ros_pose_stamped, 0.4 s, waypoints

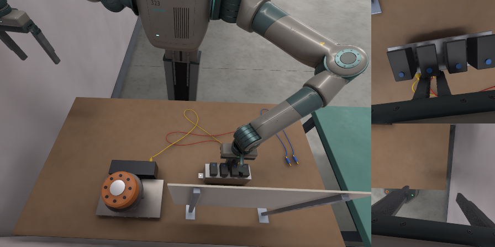R 372 -473 369, 0 0 -100, 0 -100 0, 128. L 560 329 50, 0 0 -100, 11 -99 0, 14. Base. Camera 846 168 817, -52 -8 -85, -16 99 1
right_pose: {position: {x: 0.3723, y: -0.4735, z: 0.3691}, orientation: {x: -1.000, y: 0.001, z: 0.001, w: 0.001}}
right_gripper: {position: 0.1280}
left_pose: {position: {x: 0.5604, y: 0.3290, z: 0.0496}, orientation: {x: 0.999, y: 0.053, z: 0.002, w: 0.000}}
left_gripper: {position: 0.0137}
base: {forward: 0.0000, left: 0.0000, turn_left: 0.000}

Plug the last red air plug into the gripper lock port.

right_pose: {position: {x: 0.3716, y: -0.4729, z: 0.3695}, orientation: {x: -1.000, y: 0.001, z: 0.000, w: 0.001}}
left_pose: {position: {x: 0.5576, y: 0.3284, z: 0.0498}, orientation: {x: 0.998, y: 0.060, z: 0.000, w: 0.001}}
left_gripper: {position: 0.0287}
base: {forward: -0.0004, left: 0.0000, turn_left: 0.001}
